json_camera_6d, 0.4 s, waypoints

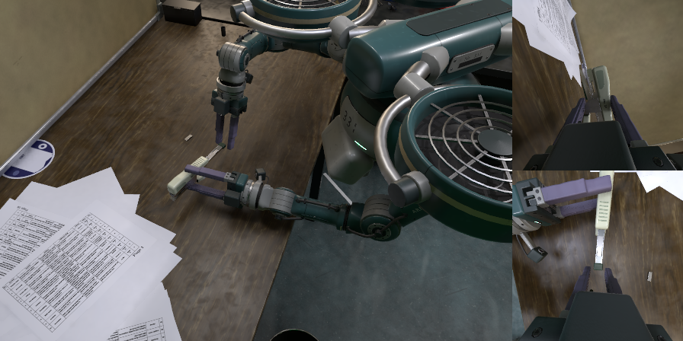R -81 -75 1073, -14 79 59, -83 -42 37, 27. L -157 18 996, -96 -24 17, 7 -73 -67, 46. Camera 834, 0 -66 -75
{"right": {"position": [-0.081, -0.075, 1.073], "rotation": [-0.546, 0.441, -0.712, -0.827, -0.421, 0.373], "gripper": 0.027}, "left": {"position": [-0.157, 0.018, 0.996], "rotation": [-0.287, 0.633, -0.719, 0.071, -0.735, -0.675], "gripper": 0.046}}

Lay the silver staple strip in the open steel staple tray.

{"right": {"position": [-0.072, -0.090, 1.078], "rotation": [-0.546, 0.440, -0.713, -0.827, -0.421, 0.373], "gripper": 0.027}, "left": {"position": [-0.157, 0.018, 0.996], "rotation": [-0.287, 0.633, -0.719, 0.072, -0.735, -0.675], "gripper": 0.037}}
